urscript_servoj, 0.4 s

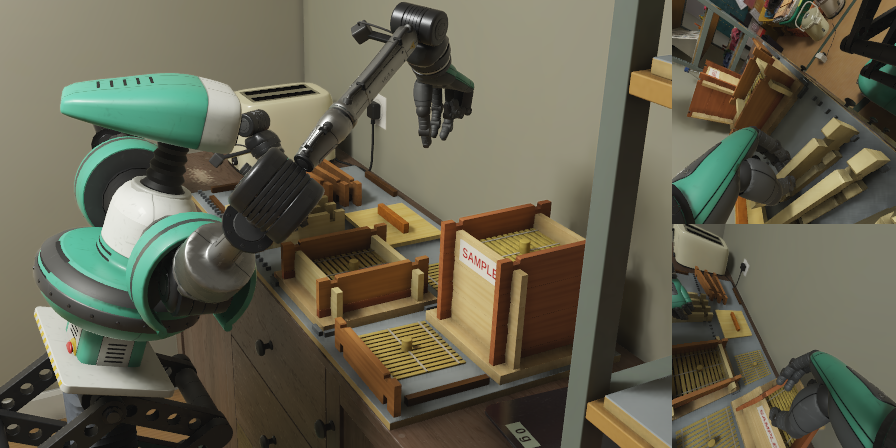R joints 10 133 44 83 140 -82 -8, 497 -248 380, -1 0 -100, 82 57 0, 31, tips 15 24 124, 24 70 125, 6 69 125, -10 40 66, -21 39 59. L joints 117 84 -84 135 108 -63 -46, 441 188 66, 34 8 -94, -2 100 8, 8, tips 15 -35 124, 23 -57 126, 6 -57 125, -10 -40 66, -22 -39 59. Torso joints 99. Base. Camera -234 -1419 842, 39 82 -41, 90 -43 0
servoj([0.1810, 2.3166, 0.7735, 1.4458, 2.4489, -1.4282, -0.1415]) # right
rq_move(173) # right
set_thumb([0.015, 0.024, 0.124]) # right
set_index([0.024, 0.070, 0.125]) # right
set_middle([0.006, 0.069, 0.125]) # right
set_ring([-0.010, 0.040, 0.066]) # right
set_little([-0.021, 0.039, 0.059]) # right
servoj([2.0466, 1.4718, -1.4672, 2.3496, 1.8771, -1.0933, -0.8054]) # left
rq_move(235) # left
set_thumb([0.015, -0.035, 0.124]) # left
set_index([0.023, -0.057, 0.126]) # left
set_middle([0.006, -0.057, 0.125]) # left
set_ring([-0.010, -0.040, 0.066]) # left
set_little([-0.022, -0.039, 0.059]) # left
set_torso([0.099])
set_base([0.000, 0.000, 0.0000])

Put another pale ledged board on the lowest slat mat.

rq_move(172) # right
set_ring([-0.010, 0.040, 0.065]) # right
servoj([2.1119, 1.4121, -1.3647, 2.2773, 2.0138, -1.2205, -0.8325]) # left
rq_move(255) # left
set_thumb([0.017, -0.048, 0.120]) # left
set_index([0.022, -0.052, 0.124]) # left
set_middle([0.005, -0.052, 0.123]) # left
set_little([-0.021, -0.040, 0.059]) # left
